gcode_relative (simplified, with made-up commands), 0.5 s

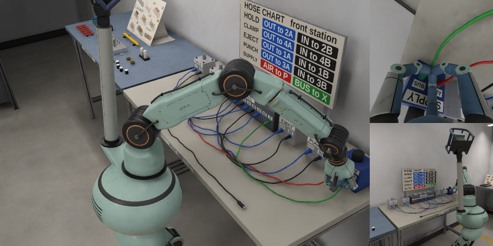R 522 -421 42, 37 1 -93, -5 100 -1, 0, tips 0 -9 133, 7 4 132, -3 4 133. Base. Camera -381 -1052 1004, 37 74 -56, 87 -48 -7

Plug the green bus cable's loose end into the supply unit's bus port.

G91 G1 X-12.2 Y1.3 Z20.7 A0.0 B0.0 C-0.2 S27.3
M100 (thumb) 0.0 -31.7 17.3
M100 (index) 35.2 20.3 27.1
M100 (middle) -38.8 22.2 28.2
